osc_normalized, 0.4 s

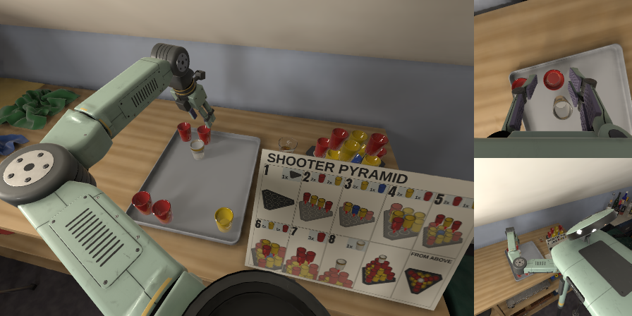R 804 261 117, 33 -9 -94, -27 -96 0, 57. Base. Head 12 48. Camera 233 16 584, 66 14 -74, 21 -98 0

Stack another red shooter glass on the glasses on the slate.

[-0.006, 0.001, -0.199, -0.004, 0.014, 0.013, -0.02, 0.000, 0.000, 0.000, 0.000, 0.000]
